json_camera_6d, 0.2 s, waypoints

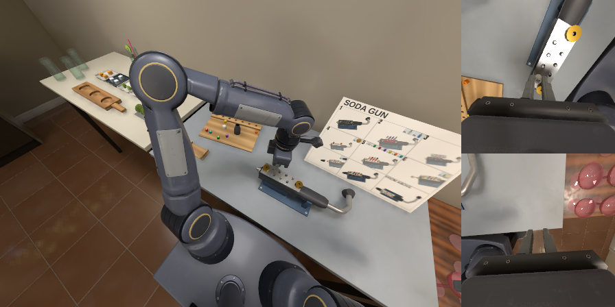R 513 295 327, 0 58 81, 84 44 -32, 20. L 166 41 569, 0 58 81, -24 79 -57, 13. Base. Head 33 54. Camera 620, 0 -58 -81
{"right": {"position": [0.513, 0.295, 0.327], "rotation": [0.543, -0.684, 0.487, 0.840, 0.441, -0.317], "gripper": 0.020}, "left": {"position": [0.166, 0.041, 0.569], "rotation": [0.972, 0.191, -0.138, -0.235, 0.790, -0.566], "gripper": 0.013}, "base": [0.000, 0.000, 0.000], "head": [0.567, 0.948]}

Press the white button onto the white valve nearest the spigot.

{"right": {"position": [0.513, 0.295, 0.327], "rotation": [0.543, -0.684, 0.487, 0.840, 0.441, -0.318], "gripper": 0.020}, "left": {"position": [0.165, 0.043, 0.574], "rotation": [0.972, 0.191, -0.138, -0.236, 0.790, -0.565], "gripper": 0.000}, "base": [0.000, 0.000, 0.000], "head": [0.567, 0.948]}
